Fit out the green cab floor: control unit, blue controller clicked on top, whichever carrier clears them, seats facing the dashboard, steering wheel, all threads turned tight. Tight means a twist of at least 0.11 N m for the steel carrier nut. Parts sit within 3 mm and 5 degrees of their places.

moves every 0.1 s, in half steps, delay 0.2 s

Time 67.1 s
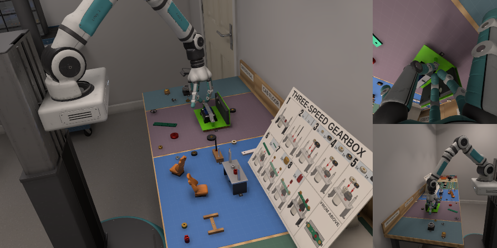C531 R505660566508598483598495519011t500486647i613463629m508510647r492511647l389464631e446520536

R499498498491394516500t500501500m499500500r500499500l498500498
R499506498494426513500t500504500m497497500r502496500
R499514496t500505500m497496500r503495500
R497514499503524497500t500505500m497496500
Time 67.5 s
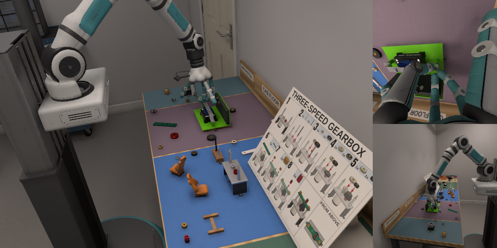C531 R505661566508598483568507573009t500488647i613463629m507510647r492510647l390464631e446521537

R497508497506574487500t500506499m500500499r505494501
R498508494508600482500r501499499
R499510496510608481500t500502498m496494496r504495495l498499498
R499510498510608481500t500504497i498501502m494492496r506493493l499499499
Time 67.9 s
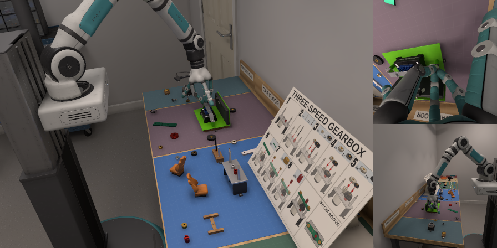C531 R504660566509598482596497529005t500493647i613463629m508511647r494508649l390465632e446521537

R502510499510608481500t500504497i496501503l501500501
R501510497510608481500t500505497i495502504m494492496l502500502
R501510497512608480500t500506497i496502504r506495496l503501503
R501510497509608479500t500507496i494502505m495492495r507494495l503501503
